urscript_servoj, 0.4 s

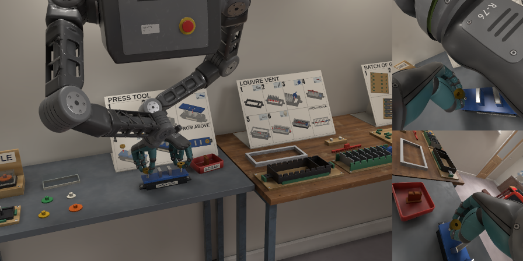R joints 42 13 -117 102 66 -90 -118, 84 -65 71, 2 -1 -100, -72 -69 -1, 22, tips 15 28 124, 24 65 125, 6 64 125, -10 43 56. L joints -48 13 -50 109 -70 -71 98, 85 61 71, 0 1 -100, -87 -48 -1, 22, tips 15 -28 124, 23 -66 125, 7 -65 125, -10 -43 55. Torso joints 568. Base. Camera -1248 274 737, 89 -27 -37, -30 -95 -4
servoj([0.7370, 0.2250, -2.0425, 1.7836, 1.1536, -1.5756, -2.0582]) # right
rq_move(196) # right
set_thumb([0.015, 0.028, 0.124]) # right
set_index([0.024, 0.065, 0.125]) # right
set_middle([0.006, 0.064, 0.125]) # right
set_ring([-0.010, 0.043, 0.056]) # right
servoj([-0.8323, 0.2182, -0.8673, 1.9058, -1.2166, -1.2406, 1.7116]) # left
rq_move(196) # left
set_thumb([0.015, -0.028, 0.124]) # left
set_index([0.023, -0.066, 0.125]) # left
set_middle([0.007, -0.065, 0.125]) # left
set_ring([-0.010, -0.043, 0.055]) # left
set_torso([0.568])
set_base([0.000, 0.000, 0.0000])

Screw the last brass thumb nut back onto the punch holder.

servoj([0.7313, 0.2213, -2.0463, 1.7657, 1.1486, -1.5662, -2.0674]) # right
rq_move(236) # right
set_thumb([0.017, 0.043, 0.119]) # right
set_index([0.023, 0.057, 0.123]) # right
set_middle([0.006, 0.057, 0.122]) # right
servoj([-0.8300, 0.2144, -0.8677, 1.8943, -1.2195, -1.2377, 1.7191]) # left
rq_move(235) # left
set_thumb([0.016, -0.044, 0.119]) # left
set_index([0.022, -0.057, 0.123]) # left
set_middle([0.006, -0.058, 0.122]) # left
set_ring([-0.010, -0.043, 0.056]) # left
